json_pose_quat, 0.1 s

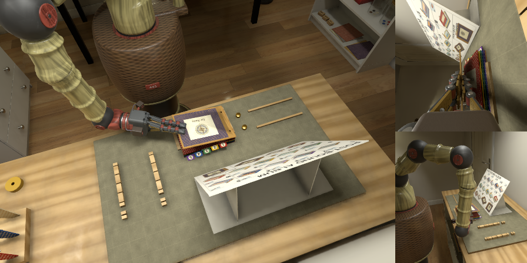R 469 57 79, 39 91 -14, 1 -15 -99, 2. Base. Camera 943 12 831, -51 11 -85, 28 96 -4
{"arm": {"position": [0.469, 0.057, 0.079], "rotation": [0.639, -0.743, 0.125, -0.154], "gripper": 0.002}, "base": [0.000, 0.000, 0.000]}

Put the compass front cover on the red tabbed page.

{"arm": {"position": [0.469, 0.057, 0.077], "rotation": [0.640, -0.743, 0.125, -0.154], "gripper": 0.000}}
